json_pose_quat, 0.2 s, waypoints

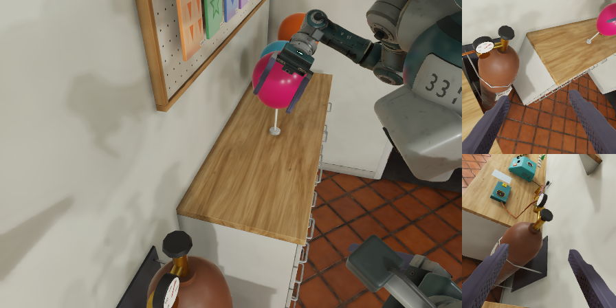R 152 -370 1468, 75 40 -53, 64 -63 43, 80. L 367 79 1516, -14 -69 -71, -87 -26 43, 80. Camera 546 186 1851, -34 -69 -63, -89 46 -2
{"right": {"position": [0.152, -0.370, 1.468], "rotation": [0.012, 0.762, 0.431, 0.483], "gripper": 0.080}, "left": {"position": [0.367, 0.079, 1.516], "rotation": [0.357, 0.781, -0.494, 0.134], "gripper": 0.080}}

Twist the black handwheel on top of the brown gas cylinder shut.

{"right": {"position": [0.152, -0.370, 1.419]}, "left": {"position": [0.367, 0.079, 1.468]}}
